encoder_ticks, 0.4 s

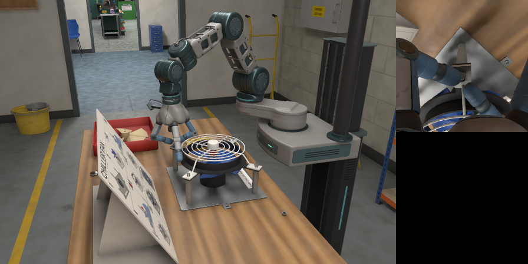R joints 45 -72 27 94 -5 59 -144, 533 92 96, -4 3 -100, -100 7 4, 11, tips 0 -15 127, 128 0 134, 0 15 128, -122 0 140. Torso joints 598. Base. Camera 723 1159 597, -23 -90 -38, -97 25 -1
2555,1225,2359,3120,1988,2723,413,11,0,-15,127,128,0,134,0,15,128,-122,0,140,598,0,0,2048

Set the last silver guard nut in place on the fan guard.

2552,1229,2345,3114,1985,2741,416,13,0,-15,127,125,0,137,0,16,128,-124,0,138,598,0,0,2048
